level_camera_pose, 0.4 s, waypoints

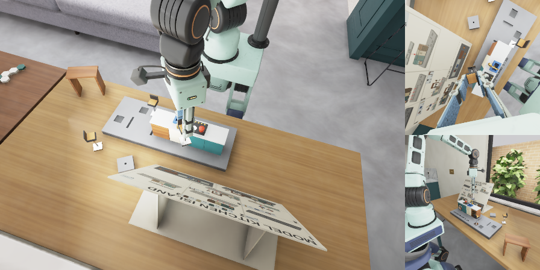R -18 457 312, 1 100 0, -37 1 93, 29. Base. Camera 679, 5 85 53, 100 -6 0
R496614328501600500463501593029 B500500500

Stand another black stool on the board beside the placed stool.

R469604358500600501506499600024
